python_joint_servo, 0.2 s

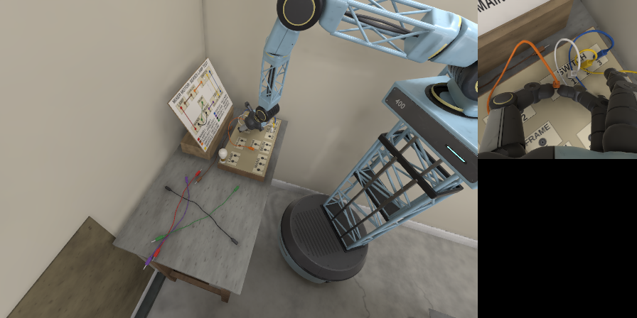R joints 31 77 -12 104 27 -25 101, 490 -511 875, 10 -52 -85, -94 -33 9, 5, tips 0 -17 158, 30 95 177, 0 11 160, -30 94 176. Torso joints 847. Base. Camera 820 333 1732, -20 -58 -79, -96 26 6
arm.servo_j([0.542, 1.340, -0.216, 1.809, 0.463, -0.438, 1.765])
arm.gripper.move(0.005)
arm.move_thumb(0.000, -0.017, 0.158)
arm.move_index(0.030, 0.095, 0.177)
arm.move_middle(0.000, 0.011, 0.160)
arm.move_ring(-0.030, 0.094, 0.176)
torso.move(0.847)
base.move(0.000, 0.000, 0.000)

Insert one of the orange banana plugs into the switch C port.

arm.servo_j([0.631, 1.297, -0.190, 1.720, 0.408, -0.100, 1.714])
arm.gripper.move(0.000)
arm.move_thumb(0.000, -0.008, 0.153)
arm.move_index(0.030, 0.094, 0.176)
arm.move_middle(0.000, -0.003, 0.153)
arm.move_ring(-0.030, 0.095, 0.176)
